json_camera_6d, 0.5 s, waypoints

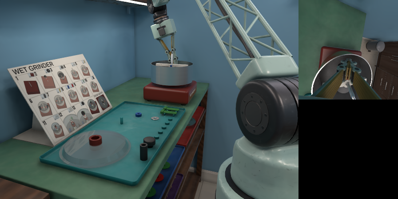R 145 -210 1361, 31 93 18, 88 -21 -42, 0. Base. Camera 408, 0 -95 -31
{"arm": {"position": [0.145, -0.210, 1.361], "rotation": [0.350, -0.293, 0.890, 0.884, -0.212, -0.418], "gripper": 0.000}, "base": [0.000, 0.000, 0.000]}

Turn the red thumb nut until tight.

{"arm": {"position": [0.133, -0.199, 1.369], "rotation": [0.351, -0.292, 0.890, 0.884, -0.211, -0.418], "gripper": 0.000}, "base": [0.000, 0.000, 0.000]}
